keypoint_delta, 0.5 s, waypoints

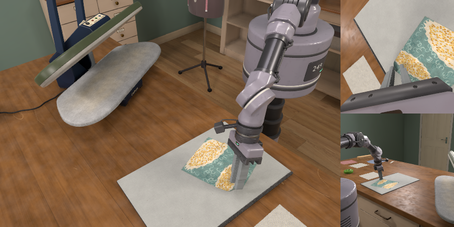R 163 674 486, -13 95 -28, -25 24 94, 19. Camera 711, -3 64 77, 100 5 0

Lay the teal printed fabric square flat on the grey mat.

R500504495506492483504499490
